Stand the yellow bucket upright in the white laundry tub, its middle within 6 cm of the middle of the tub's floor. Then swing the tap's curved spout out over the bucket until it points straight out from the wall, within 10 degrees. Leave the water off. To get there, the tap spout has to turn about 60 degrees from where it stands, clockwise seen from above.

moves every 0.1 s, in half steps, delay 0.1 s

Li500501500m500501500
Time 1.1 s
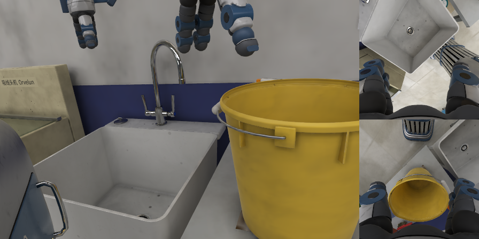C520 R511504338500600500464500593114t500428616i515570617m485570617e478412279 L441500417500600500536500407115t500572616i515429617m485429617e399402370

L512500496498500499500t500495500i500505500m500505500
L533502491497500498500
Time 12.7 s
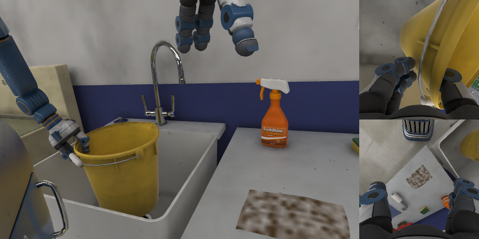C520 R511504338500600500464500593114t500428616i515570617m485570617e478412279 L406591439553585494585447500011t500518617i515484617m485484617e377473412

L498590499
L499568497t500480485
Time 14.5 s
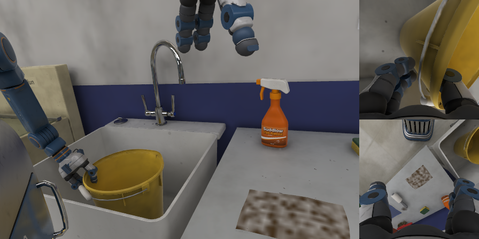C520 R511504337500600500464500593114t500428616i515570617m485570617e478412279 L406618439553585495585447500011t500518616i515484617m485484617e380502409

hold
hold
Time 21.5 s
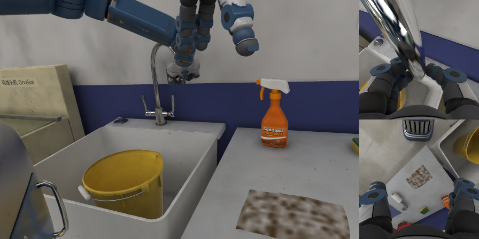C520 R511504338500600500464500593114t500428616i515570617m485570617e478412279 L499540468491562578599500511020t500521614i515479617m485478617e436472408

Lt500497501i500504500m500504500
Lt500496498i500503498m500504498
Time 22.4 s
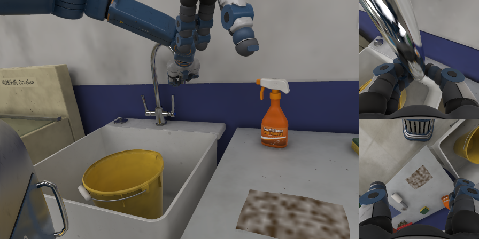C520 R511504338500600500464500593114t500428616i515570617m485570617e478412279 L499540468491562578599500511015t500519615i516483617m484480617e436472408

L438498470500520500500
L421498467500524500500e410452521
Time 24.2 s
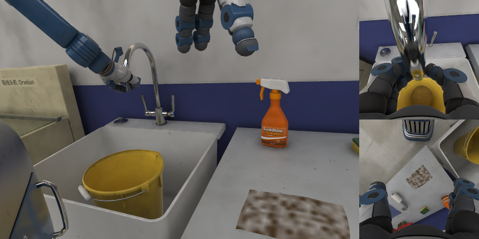C520 R511504338500600500464500593114t500428616i515570617m485570617e478412279 L452540463531562572592500460023t500522614i516479616m485475617e385448409

L500500500t500504501m500499500
hold
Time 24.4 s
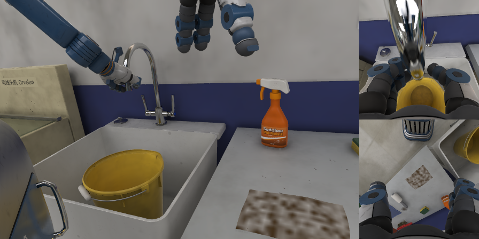C520 R511504338500600500464500593114t500428616i515570617m485570617e478412279 L452540463531562572592500460030t500527615i516475617m485473617e385448409

hold
hold
L495488487t500506500i500494500m500495500
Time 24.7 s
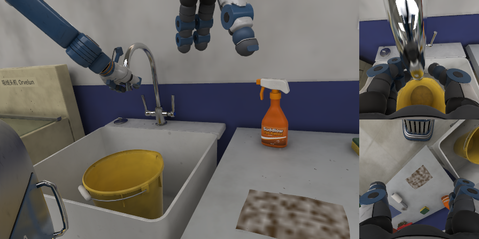C520 R511504338500600500464500593114t500428616i515570617m485570617e478412279 L452540463531562572592500460032t500528615i516474617m485473617e385448409

L488476472t500504500i500496500m500497500
L479460456t500508500i500492500m500492500
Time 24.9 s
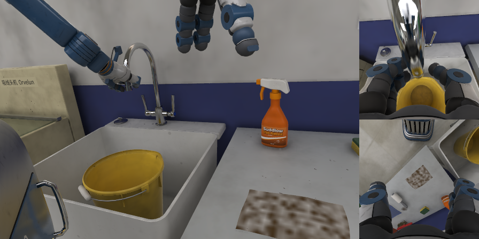C520 R511504338500600500464500593114t500428616i515570617m485570617e478412279 L451538461532562572592500460035t500529616i516472617m485472617e385447409

L474450443t500503500i500497500m500497500e477444467
L472448438t500507500i500493500m500493500
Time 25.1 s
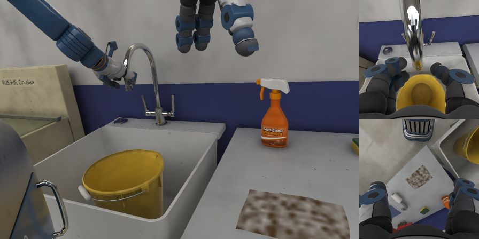C520 R511504338500600500464500593114t500428616i515570617m485570617e478412279 L448533456532562572592500460041t500533616i516469617m485469617e384442406

L473452440t500503500i500497500m500497500
L480462455t500508500i500492500m500492500
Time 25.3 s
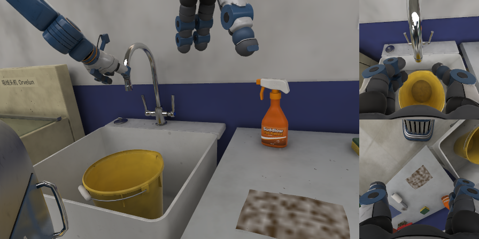C520 R511504338500600500464500593114t500428616i515570617m485570617e478412279 L445527449531562572592500460046t500535616i516466617m485466617e381435402

L488474472
L495488487
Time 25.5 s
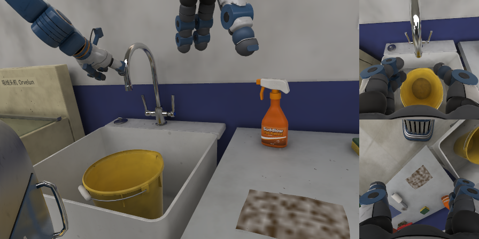C520 R511504337500600500464500593114t500428616i515570617m485570617e478412279 L443524444532562572592500460052t500538616i516464617m485463617e380429398

hold
hold
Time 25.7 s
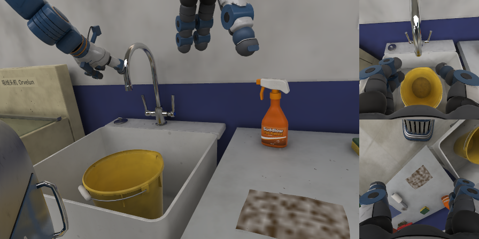C520 R511504338500600500464500593114t500428616i515570617m485570617e478412279 L443523443531562572592500460058t500541616i516460617m485460617e381427396

hold
hold
L498498499
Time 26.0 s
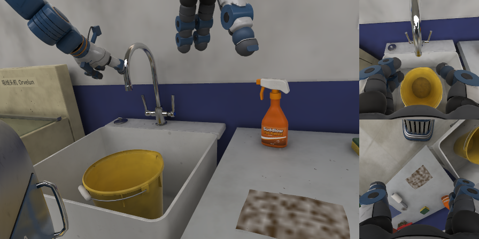C520 R511504338500600500464500593114t500428616i515570617m485570617e478412279 L443523443531562572592500460060t500542616i516460617m485460617e381427396

hold
hold
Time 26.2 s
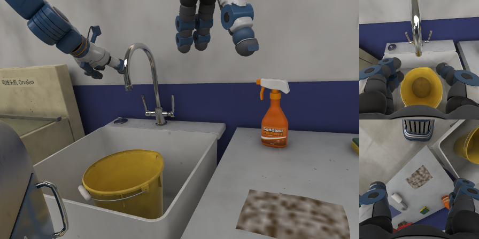C520 R511504338500600500464500593114t500428616i515570617m485570617e478412279 L443523443531562572592500460060t500542616i516460617m485459617e381427396

L500500500
hold
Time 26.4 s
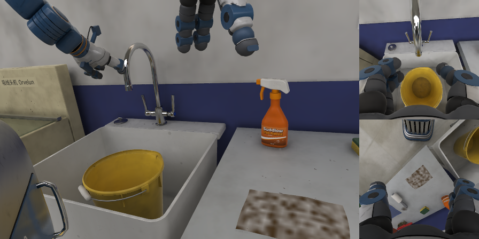C520 R511504338500600500464500593114t500428616i515570617m485570617e478412279 L443523443531562572592500460060t500542616i516460617m485459617e381427396

hold
hold
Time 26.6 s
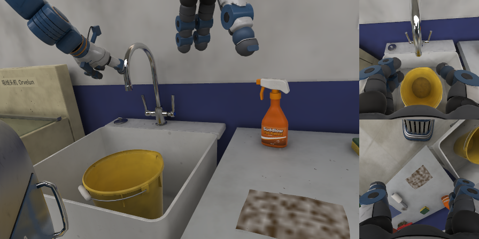C520 R511504338500600500464500593114t500428616i515570617m485570617e478412279 L443523443531562572592500460060t500542616i516460617m485459617e381427396

hold
hold
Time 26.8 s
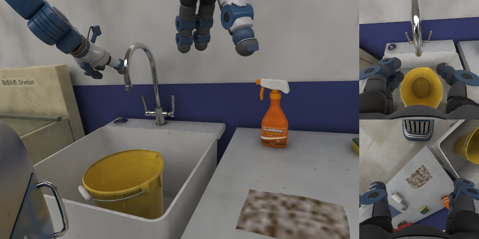C520 R511504338500600500464500593114t500428616i515570617m485570617e478412279 L443523443531562572592500460060t500542616i516460617m485459617e381427396

done
